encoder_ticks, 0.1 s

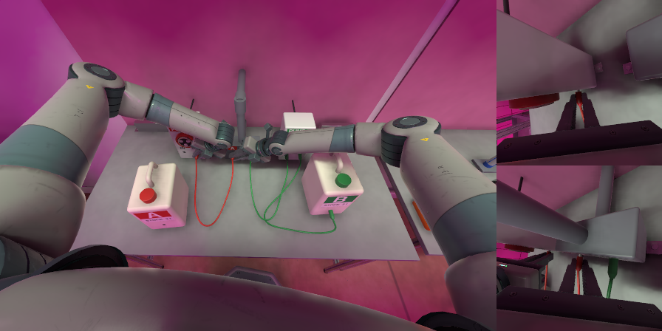R joints 74 12 -114 82 76 -14 75, 617 163 55, 17 72 -67, 11 -69 -71, 14. L joints 82 29 -124 99 56 -89 86, 596 322 56, 19 59 -79, 12 -81 -58, 14. Torso joints 855. Base. Camera 122 12 729, 56 10 -82, 17 -99 0
2887,2184,750,2979,2911,1892,2903,14,2986,2382,642,3173,2690,1039,3025,14,855,0,0,2048

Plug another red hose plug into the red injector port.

2891,2156,745,2905,3046,1900,2779,0,2982,2371,647,3115,2677,1066,2986,0,855,-1,0,2048
